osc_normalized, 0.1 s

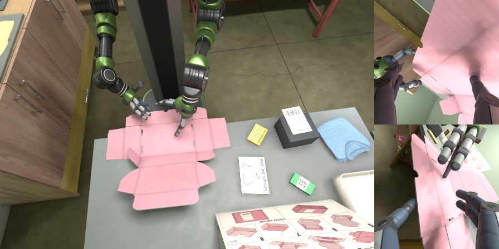R 356 -80 22, 70 63 -33, 55 -17 82, 74, tips 0 -46 146, 12 45 147, -12 45 147. L 405 3 49, -7 -65 -75, 83 38 -41, 126, tips 0 75 145, 12 -74 147, -12 -74 147. Base. Camera 843 67 819, -46 1 -89, 12 99 -5

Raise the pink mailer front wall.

[0.004, 0.002, 0.069, 0.000, 0.000, 0.000, -0.19, 0.000, 0.000, 0.000, 0.000, 0.000, 0.000, 0.000, 0.000, 0.000, 0.000, 0.000, 0.000, 0.000, 0.000, 0.000, -1.00, 0.000, 0.000, 0.000, 0.000, 0.000, 0.000, 0.000, 0.000, 0.000, 0.000, 0.000, 0.000]
